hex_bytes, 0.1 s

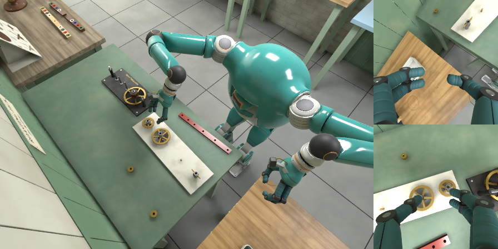R -144 821 533, -44 87 -23, -45 1 90, 53, tips 0 -36 145, 12 35 147, -12 34 146. L 255 725 179, -47 84 -26, 12 35 93, 38, tips 0 28 130, 12 -27 130, -12 -27 130. Base. Camera 956, 0 86 51, 100 0 0

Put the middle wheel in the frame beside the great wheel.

7BE75784083C815794931800800800800800800800800800800800800800800800B29800800800800800800800800800800800800
